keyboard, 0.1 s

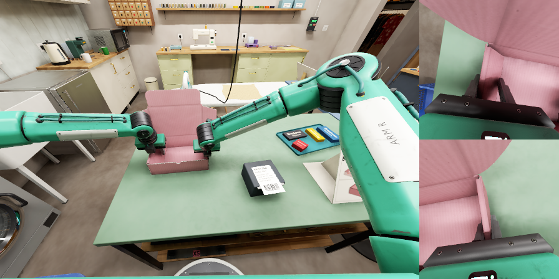R -17 501 474, -4 89 46, 99 0 10, 9. L -245 482 453, -4 96 28, 99 1 12, 41. Base. Head -1 41. Camera 523, 0 66 75, 100 0 0

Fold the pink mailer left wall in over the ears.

R> x9 L> a1 f3 i3 x3
